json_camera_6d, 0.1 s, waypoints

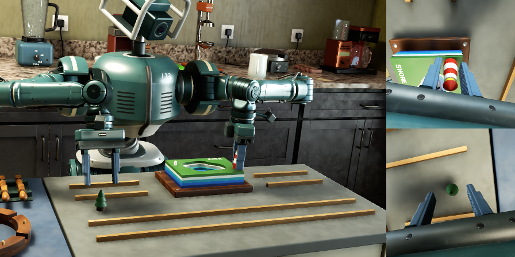R -218 122 1323, 5 100 -5, -91 2 -42, 56. L 125 97 1549, -8 97 25, 14 25 -96, 32. Base. Camera 537, 8 -97 -25
{"right": {"position": [-0.218, 0.122, 1.323], "rotation": [0.414, -0.067, -0.908, -0.909, 0.025, -0.416], "gripper": 0.056}, "left": {"position": [0.125, 0.097, 1.549], "rotation": [0.987, 0.043, 0.158, 0.142, 0.255, -0.957], "gripper": 0.032}, "base": [0.000, 0.000, 0.000]}

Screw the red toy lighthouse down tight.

{"right": {"position": [-0.218, 0.121, 1.323], "rotation": [0.421, -0.064, -0.905, -0.906, 0.028, -0.423], "gripper": 0.056}, "left": {"position": [0.124, 0.097, 1.549], "rotation": [0.868, -0.053, 0.494, 0.491, 0.254, -0.834], "gripper": 0.026}, "base": [0.001, 0.000, 0.001]}
